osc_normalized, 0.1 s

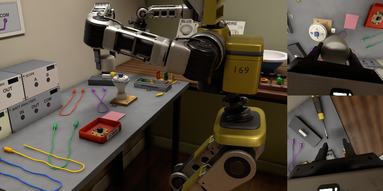R 484 -418 154, 22 -8 -97, -35 -94 -1, 48. L 460 -21 187, 0 1 -100, 24 97 1, 75. Base. Camera -81 1010 496, 32 -87 -36, -94 -34 -1

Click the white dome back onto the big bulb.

[0.000, 0.000, 0.000, 0.000, 0.000, 0.000, 0.13, -0.056, -0.124, -0.015, 0.000, 0.000, 0.000, -0.18, 0.000, 0.000, 0.000]
